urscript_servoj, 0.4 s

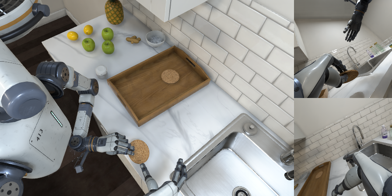R joints 28 37 -14 113 -97 58 -138, 453 -44 1180, -12 90 -42, 98 18 10, 96, tips 15 -12 123, 21 106 124, 4 106 125, -13 107 122, -28 104 102. L joints 7 31 -86 116 -90 -89 95, 331 43 1002, 88 3 -48, -48 -2 -88, 2, tips 15 -36 123, 23 -52 125, 6 -53 124, -10 -40 60, -21 -40 54. Torso joints 683. Camera 426 -228 1837, -6 54 -84, 99 12 0
servoj([0.4885, 0.6438, -0.2498, 1.9744, -1.6889, 1.0088, -2.4074]) # right
rq_move(0) # right
set_thumb([0.015, -0.012, 0.123]) # right
set_index([0.021, 0.106, 0.124]) # right
set_middle([0.004, 0.106, 0.125]) # right
set_ring([-0.013, 0.107, 0.122]) # right
set_little([-0.028, 0.104, 0.102]) # right
servoj([0.1176, 0.5441, -1.5079, 2.0316, -1.5654, -1.5505, 1.6508]) # left
rq_move(250) # left
set_thumb([0.015, -0.036, 0.123]) # left
set_index([0.023, -0.052, 0.125]) # left
set_middle([0.006, -0.053, 0.124]) # left
set_ring([-0.010, -0.040, 0.060]) # left
set_little([-0.021, -0.040, 0.054]) # left
set_torso([0.683])

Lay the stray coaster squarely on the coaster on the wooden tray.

servoj([0.2180, 0.7341, -1.3284, 2.2913, -1.2662, -1.4787, 1.5690]) # left
rq_move(255) # left
set_thumb([0.016, -0.046, 0.120]) # left
set_index([0.022, -0.047, 0.122]) # left
set_middle([0.006, -0.048, 0.123]) # left
set_ring([-0.010, -0.041, 0.057]) # left
set_little([-0.021, -0.041, 0.052]) # left
